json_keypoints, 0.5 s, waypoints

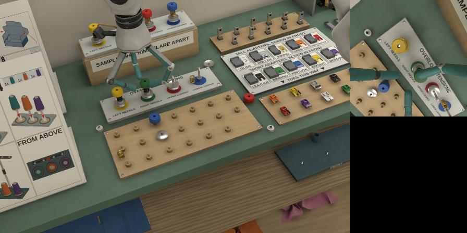R 330 -698 44, 0 0 -100, -84 -55 0, 38, tips 0 -25 167, 22 13 167, -22 12 167. Base. Camera 368 112 732, -10 -71 -70, -97 22 -9
{"arm": {"points": [329.9, -698.2, 164.3, 354.2, -682.2, 44.3, 306.1, -714.0, 44.2], "thumb": [0.0, -25.2, 167.0], "index": [22.0, 12.6, 167.2], "middle": [-22.0, 12.3, 167.4]}, "base": [0.0, 0.0, 0.000]}

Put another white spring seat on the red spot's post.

{"arm": {"points": [361.1, -686.4, 168.2, 385.5, -670.6, 48.3, 337.0, -701.9, 48.2], "thumb": [0.0, -25.3, 167.1], "index": [22.0, 12.7, 167.1], "middle": [-22.4, 11.9, 167.3]}, "base": [0.1, 0.1, 0.000]}
